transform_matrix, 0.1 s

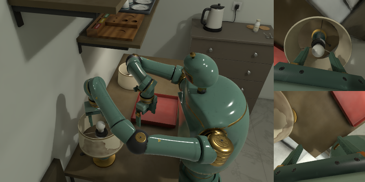R 340 -40 255, -1 0 -100, -69 -73 1, 110. L 567 18 295, 0 0 -100, 98 20 0, 63. Base. Camera 450 787 1083, -6 -78 -62, -100 6 1
right matrix: 0.725 -0.688 -0.011 0.340 -0.689 -0.725 -0.004 -0.040 -0.005 0.010 -1.000 0.255; gripper: 0.110
left matrix: -0.201 0.980 -0.003 0.567 0.980 0.201 -0.003 0.018 -0.002 -0.004 -1.000 0.295; gripper: 0.063
base: 0.000 0.000 0.000

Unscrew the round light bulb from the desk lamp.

right matrix: 0.725 -0.688 -0.010 0.340 -0.689 -0.725 -0.004 -0.039 -0.005 0.010 -1.000 0.255
left matrix: -0.222 0.975 -0.004 0.566 0.975 0.222 -0.003 0.013 -0.002 -0.005 -1.000 0.283
